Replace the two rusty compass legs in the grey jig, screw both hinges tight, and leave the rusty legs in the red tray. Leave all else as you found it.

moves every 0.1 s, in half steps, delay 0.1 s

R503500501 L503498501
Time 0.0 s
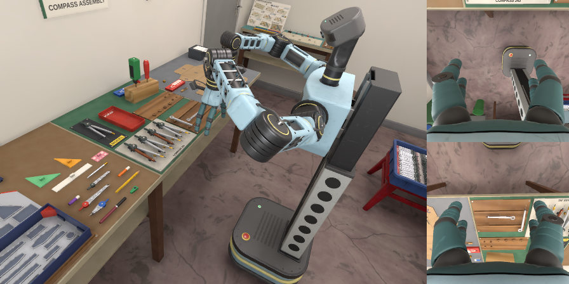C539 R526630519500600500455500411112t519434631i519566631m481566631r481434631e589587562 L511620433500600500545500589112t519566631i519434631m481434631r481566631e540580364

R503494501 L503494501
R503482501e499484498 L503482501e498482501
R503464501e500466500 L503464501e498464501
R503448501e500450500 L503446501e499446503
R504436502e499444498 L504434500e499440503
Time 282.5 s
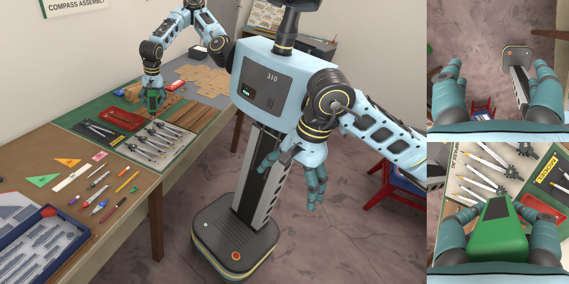C539 R451638485501600498400501496036t518475630i519527631m481506625r481485628e485557549 L553595345499600500432500573112t519566631i519434631m481434631r481566631e621574341

R498508504499482498500
R498504504500478500500
R498502504500478500500
R498500504500478500500
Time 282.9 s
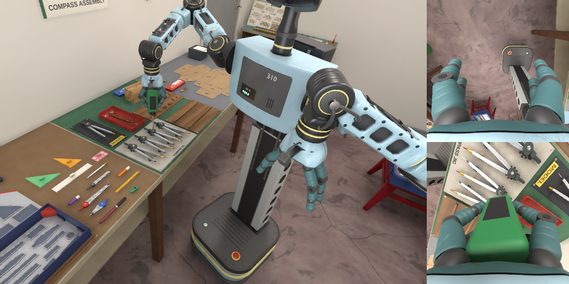C539 R451638485501600498401501484036t519475630i519528631m481506625r481484628e485557549 L553595345499600500432500573112t519566631i519434631m481434631r481566631e621574341

R498498504500480500500
R499498503500480500500m500486492r500527485
R499496503500484500500
R501492502500486500500
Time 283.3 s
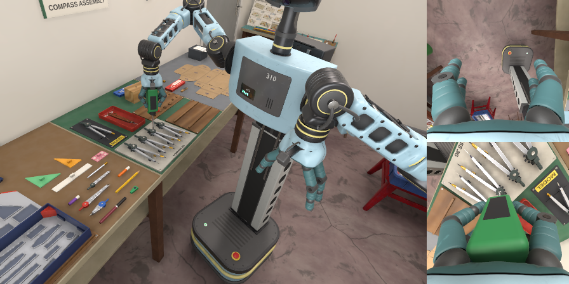C539 R450638485502600498404501472036t519476630i519528631m481505625r481484628e485557549 L552595345499600500432500573112t519566631i519434631m481434631r481566631e621574341

R501484502
R501474502
R501462502501500502500
R500452507501504502500
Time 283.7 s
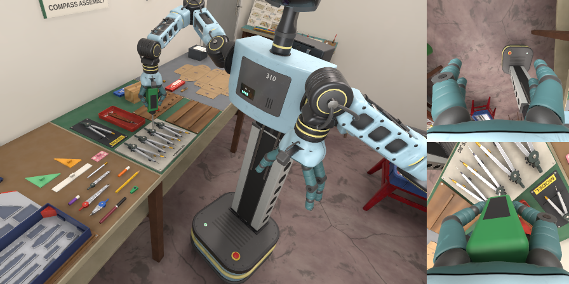C539 R450635485502600498405501468036t519476630i519528631m481505625r481484628e486557550 L552595345499600500432500573112t519566631i519434631m481434631r481566631e621574342

R492444524500510500500
R483440544500520500500
R469446574500532500500
R460456600500542500500
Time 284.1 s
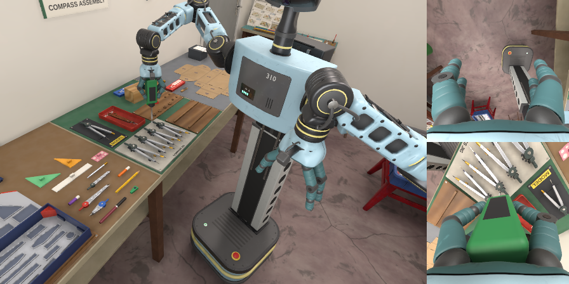C539 R448626490502600498403501475036t519476630i519528631m481505625r481484628e493554551 L552595345499600500432500573112t519566631i519434631m481434631r481566631e621574342

R449472623500548500500
R443484637500550500500
R439492646500552500500
R437496650501552502500
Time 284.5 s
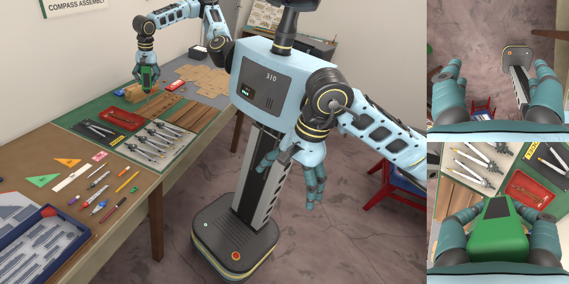C539 R439622510502600497400502502036t519476630i519528631m481505625r481484628e501550553 L552595345499600500432500573112t519566631i519434631m481434631r481566631e621574342

R437498650503554501500
R436498648503552501500
R438498647503552501500
R438498644503552501500
